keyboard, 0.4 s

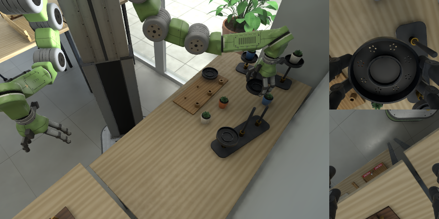R -459 689 397, 0 100 0, 97 0 23, 126, tips 18 -74 147, 18 74 147, -18 74 147, -18 -74 147. L 421 716 698, 0 100 0, 31 0 -95, 85, tips 19 52 148, 18 -49 147, -18 -49 147, -18 52 146. Base. Camera 930, -2 79 62, 100 2 0

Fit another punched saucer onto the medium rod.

L> d27 f2 s55 x15
